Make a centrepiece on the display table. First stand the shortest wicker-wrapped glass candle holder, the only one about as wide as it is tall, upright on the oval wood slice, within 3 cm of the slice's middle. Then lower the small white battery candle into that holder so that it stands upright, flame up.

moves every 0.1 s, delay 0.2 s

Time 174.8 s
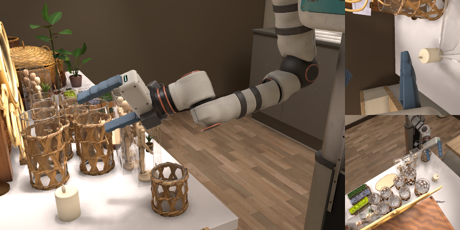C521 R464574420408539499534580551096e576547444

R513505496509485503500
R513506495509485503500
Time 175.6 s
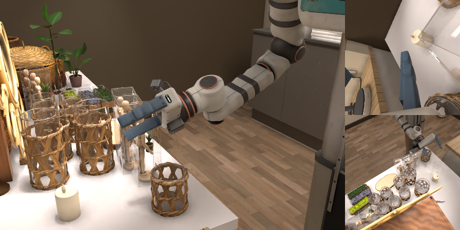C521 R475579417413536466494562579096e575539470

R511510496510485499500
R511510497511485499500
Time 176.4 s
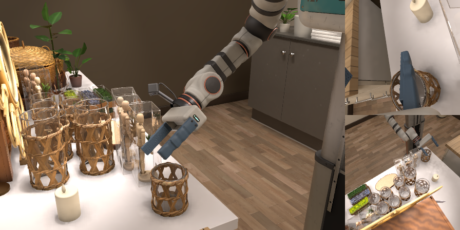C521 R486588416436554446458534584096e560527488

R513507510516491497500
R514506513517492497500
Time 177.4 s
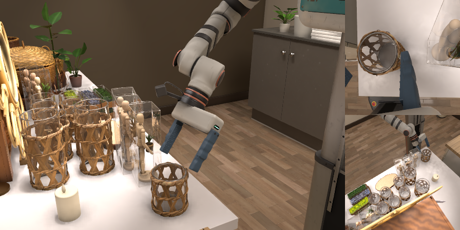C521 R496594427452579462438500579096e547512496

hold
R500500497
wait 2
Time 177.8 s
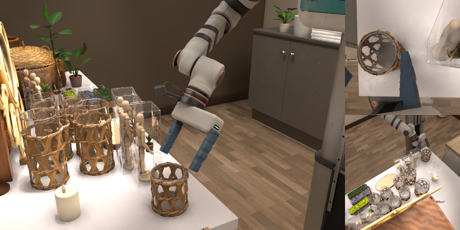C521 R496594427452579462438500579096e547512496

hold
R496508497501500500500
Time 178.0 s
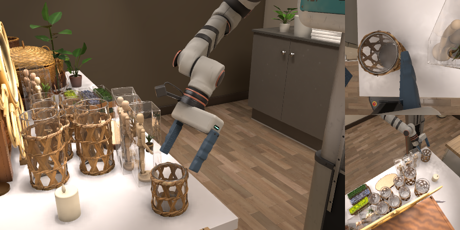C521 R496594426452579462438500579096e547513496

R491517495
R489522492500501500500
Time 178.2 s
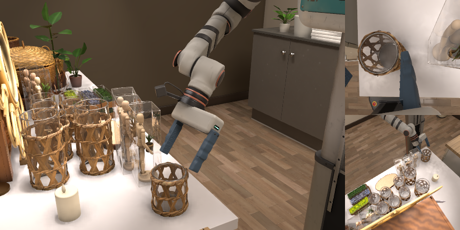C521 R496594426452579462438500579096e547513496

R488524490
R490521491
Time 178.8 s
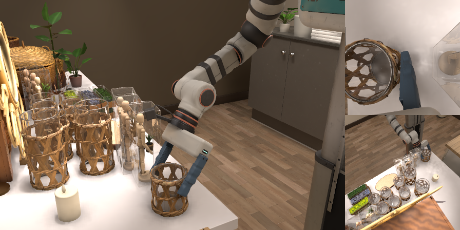C521 R490607422451579463439500579096e559533482

R502501495
R502500497
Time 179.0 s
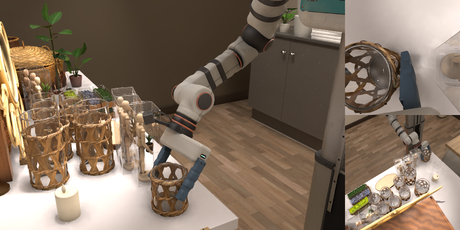C521 R489609421451579463439500579096e559534480

hold
hold
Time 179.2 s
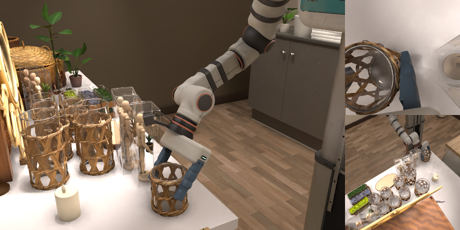C521 R489609420451579463439500579088e560535480

R500500499500500500487
hold
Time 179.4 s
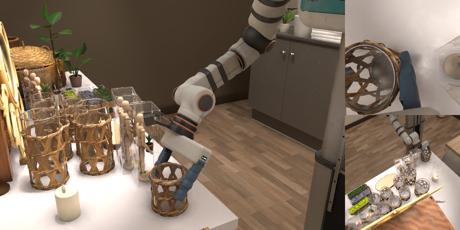C521 R489609420451579463439500579088e560535480

hold
hold
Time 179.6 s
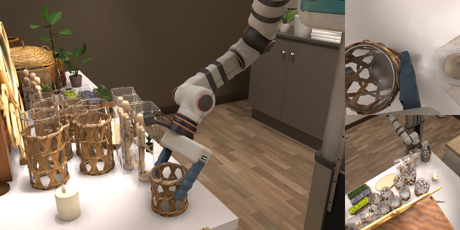C521 R489609420451579463439500579088e560535480

hold
hold
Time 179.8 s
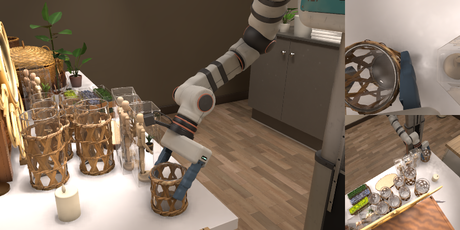C521 R489609420451579463439500579084e560535480

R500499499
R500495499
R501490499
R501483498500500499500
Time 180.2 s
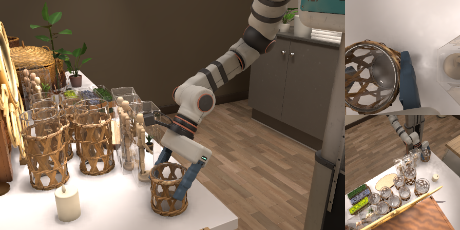C521 R489609420451579463439500579084e560535480

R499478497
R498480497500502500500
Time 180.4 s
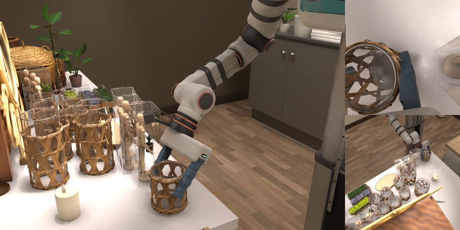C521 R489607420451579463439500579084e559534481

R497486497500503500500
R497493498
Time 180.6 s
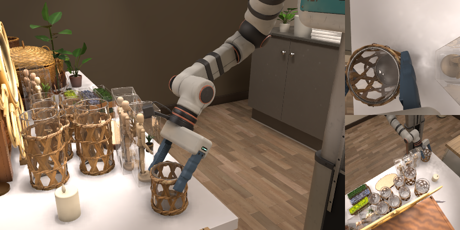C521 R489604420452579463439500579085e557531484

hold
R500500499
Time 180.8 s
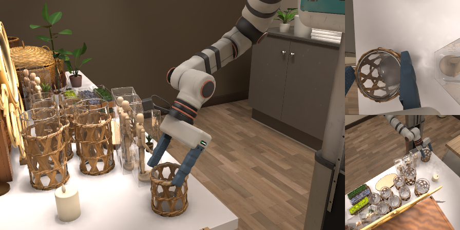C521 R489599419451579464441500581085e555529486

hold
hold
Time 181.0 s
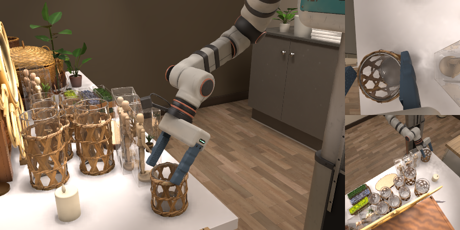C521 R488599419451579464441500581085e554529486

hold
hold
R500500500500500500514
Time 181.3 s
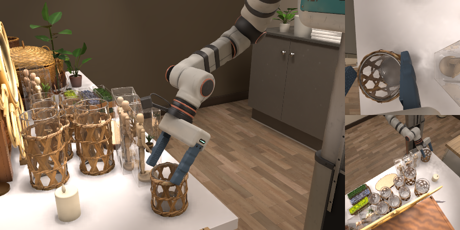C521 R488599419451579464441500581083e555529486

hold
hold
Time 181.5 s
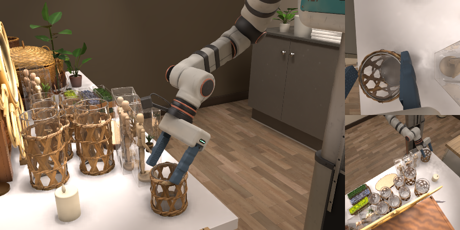C521 R488599419451579464441500581082e555529486

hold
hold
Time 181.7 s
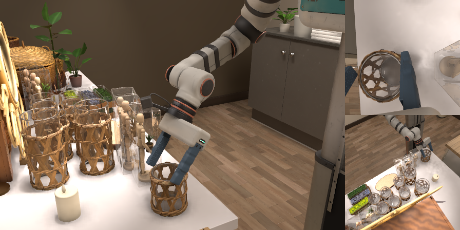C521 R488599419451579464441500581094e554529486

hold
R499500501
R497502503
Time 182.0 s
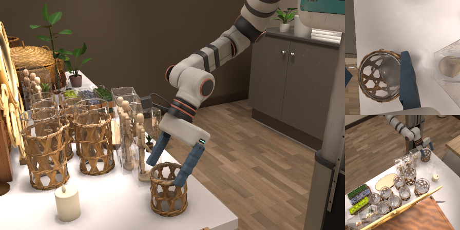C521 R488599419451579464441500581096e554529486

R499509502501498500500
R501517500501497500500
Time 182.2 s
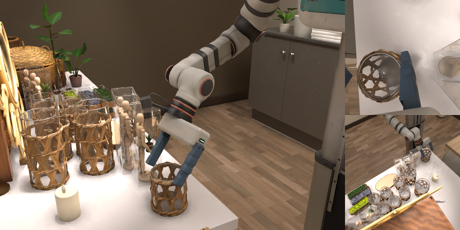C521 R488599420451579464441500581096e554529486

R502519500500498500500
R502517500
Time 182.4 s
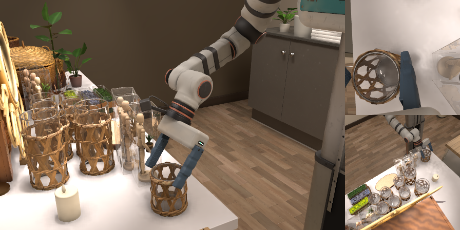C521 R488602421452580464440500580096e555529485

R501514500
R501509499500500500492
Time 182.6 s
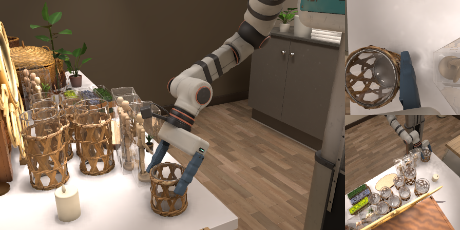C521 R488606421452579463439500579096e557532483

R502504497
R503501496
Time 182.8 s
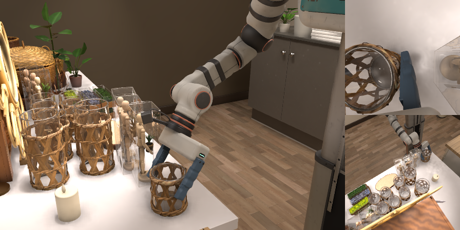C521 R488609421452579463439500579096e558534481

hold
hold
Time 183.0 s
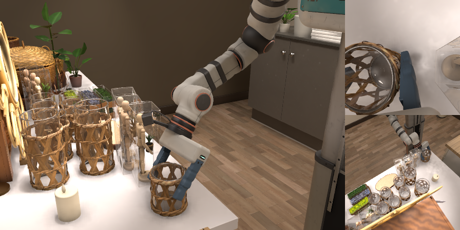C521 R489609420452579463439500579088e559535480

hold
R500500499500500500487
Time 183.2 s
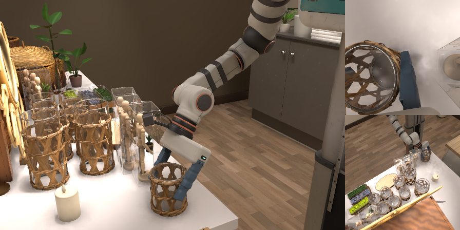C521 R489609420452579463439500579088e559535479

hold
hold
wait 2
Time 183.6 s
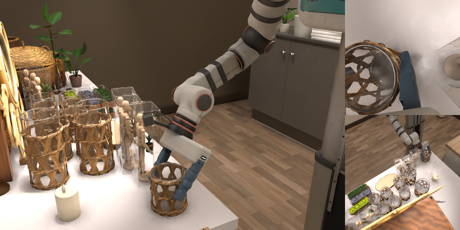C521 R489609420452579463439500579087e559535479

hold
R500498499
R500493499
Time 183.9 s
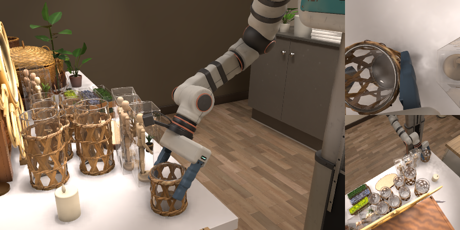C521 R489609420452579463439500579084e559535479

R500486498
R500480498500501500500
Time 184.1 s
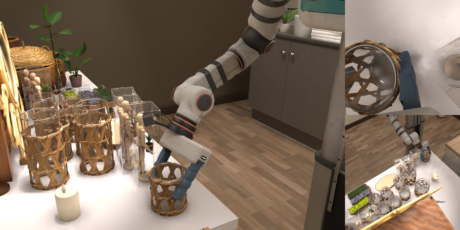C521 R489609420452579463439500579084e559535480

R500479498
R498482496500502500500
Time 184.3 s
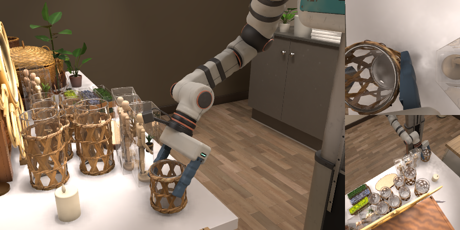C521 R489607420452579463439500579084e558533482

R497488496
R499494498499501500500
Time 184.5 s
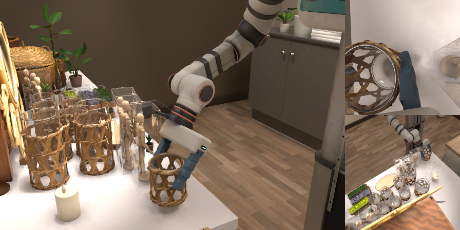C521 R489603420452579463439500580084e556531484

hold
R501499499
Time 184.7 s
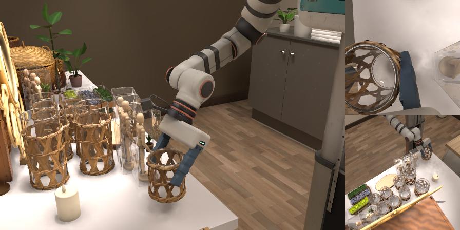C521 R488600419451580464441499580084e555530485

hold
R498495498500501499500
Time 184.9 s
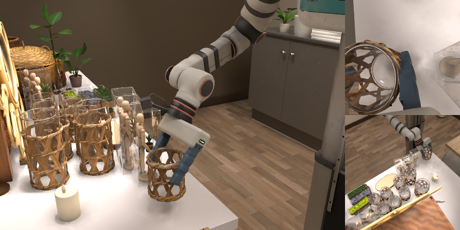C521 R488599419451579464441500581084e555529486

R495488497500504499500
R488478497500507500500
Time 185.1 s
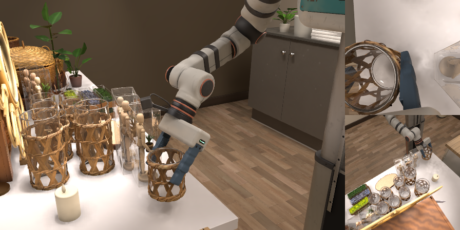C521 R488599419451579464441500581084e555529486

R479468498500511501500
R472462502499514500500
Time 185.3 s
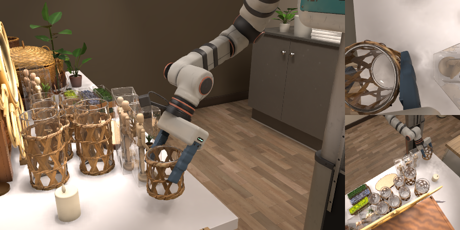C521 R487596419450580466443500582084e553529486

R467460508499516500500
R465461514500516501500
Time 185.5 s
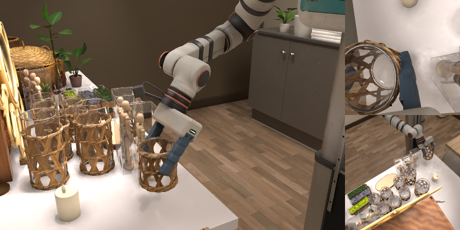C521 R484592419449580468448500585084e548527487

R465463519500516501500
R466465524500516501500
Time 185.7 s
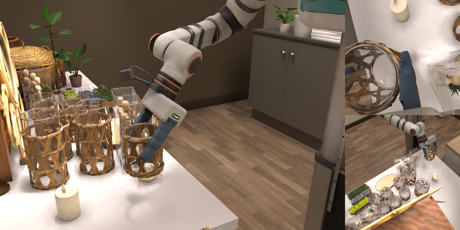C521 R477583420446580474458501591084e540523488

R467467528501517501500
R468470533501517501500
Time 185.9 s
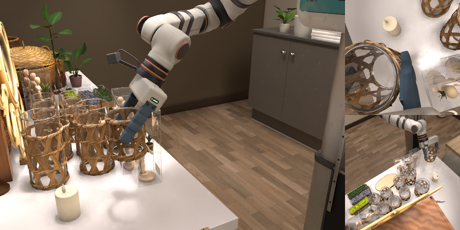C521 R467573425442580483473501596084e533517490

R469474536500517501500
R470479540500517500500
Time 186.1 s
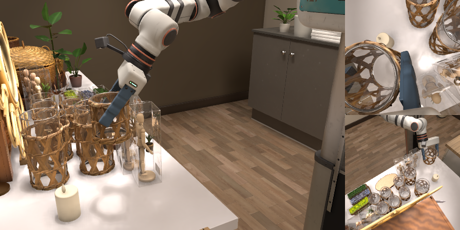C521 R461567429441580489482501598084e528510491

R473483544500517500500
R476488547500517501500
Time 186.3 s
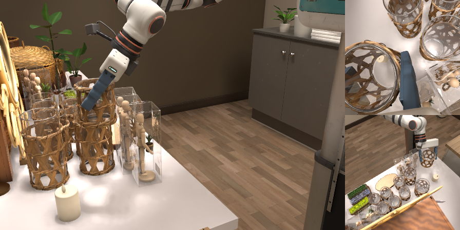C521 R452560439440580499499500600084e525503491

R478492549501517501500
R482495550501516501500
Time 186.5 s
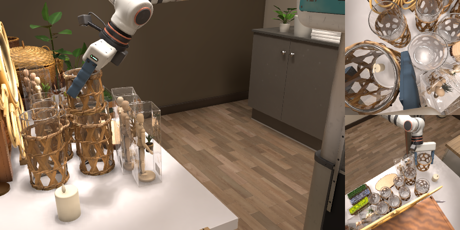C521 R447557446440580505509501600084e523498492

R486499551500516501500
R490503552500515500500
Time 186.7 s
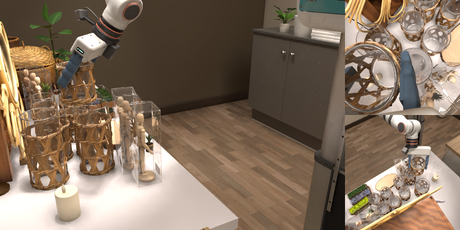C521 R440555460442580515525500597084e522495492

R494506554501514500500
R499508554501514500500
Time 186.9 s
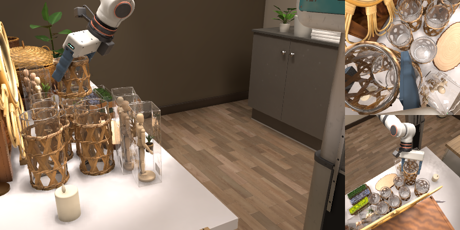C521 R436554472444580522537501593084e522492492

R503510553500514500500
R508513552501513500500
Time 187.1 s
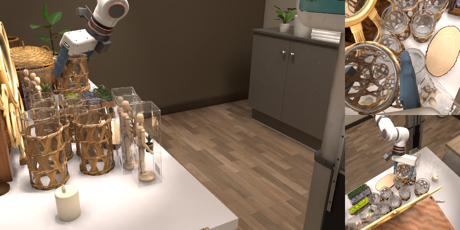C521 R434556484447580528547500588084e522492493

R513516550501512501500
R518520547501511501500
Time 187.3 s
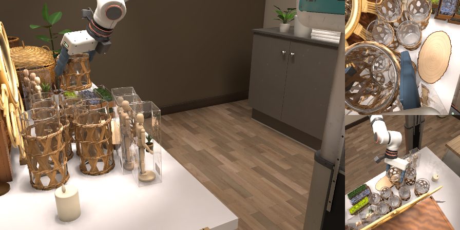C521 R434558496451580534557500582084e522492493

R523524543500510500500
R527530535500508499500
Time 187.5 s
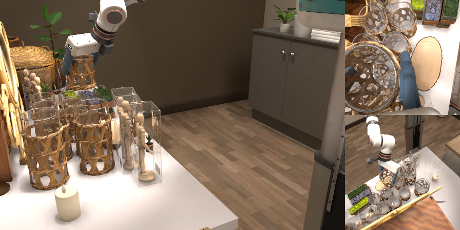C521 R435561505453580538563500578084e523492493

R529536526501506499500
R529542514501504499500
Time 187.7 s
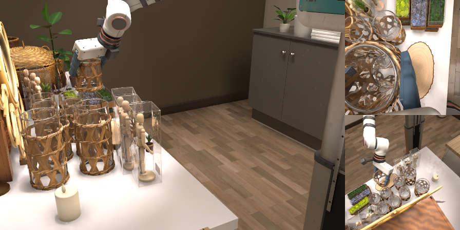C521 R440567518457580542571501571084e523493493

R526546501500501500500
R519546490499498500500
